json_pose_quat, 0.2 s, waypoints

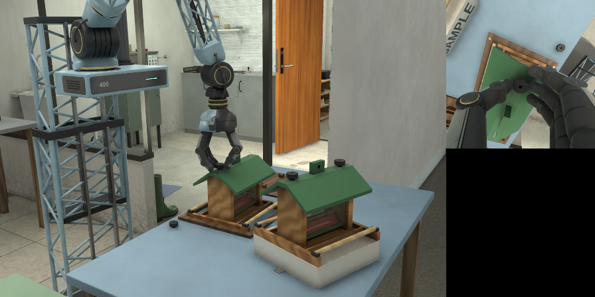R 547 96 203, 0 0 -100, -89 -46 0, 26, tips 0 -25 176, 30 22 178, 0 24 179, -30 23 178. Base. Camera 1483 -933 609, -65 72 -25, 75 66 -3
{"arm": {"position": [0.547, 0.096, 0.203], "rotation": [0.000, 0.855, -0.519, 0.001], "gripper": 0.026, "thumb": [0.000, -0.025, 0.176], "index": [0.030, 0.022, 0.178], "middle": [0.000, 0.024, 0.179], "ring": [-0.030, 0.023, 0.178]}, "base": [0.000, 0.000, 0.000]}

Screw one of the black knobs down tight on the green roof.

{"arm": {"position": [0.548, 0.096, 0.201], "gripper": 0.010, "thumb": [0.000, -0.019, 0.174], "index": [0.030, 0.018, 0.177], "middle": [0.000, 0.018, 0.178], "ring": [-0.030, 0.018, 0.177]}}
